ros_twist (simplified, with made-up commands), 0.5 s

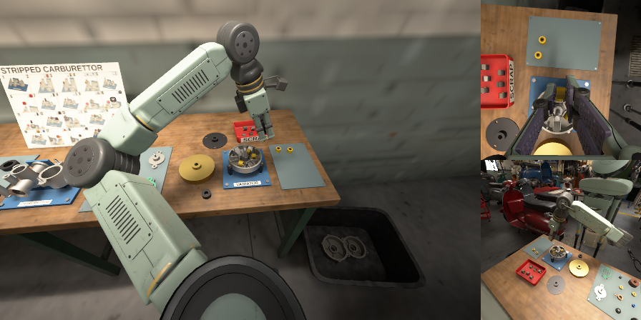R 651 -119 161, 3 -33 -94, -100 -8 0, 14. Base. Head -5 46. Camera 236 -7 483, 69 -6 -72, -9 -100 0

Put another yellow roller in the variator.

twist: {linear: {x: 0.004, y: 0.177, z: -0.059}, angular: {x: 0.00, y: 0.01, z: -0.14}}
gripper: {position: 0.011}
cmd_vel: {linear: {x: 0.000, y: 0.000}, angular: {z: 0.000}}
head: {pan: 0.00, tilt: 0.00}
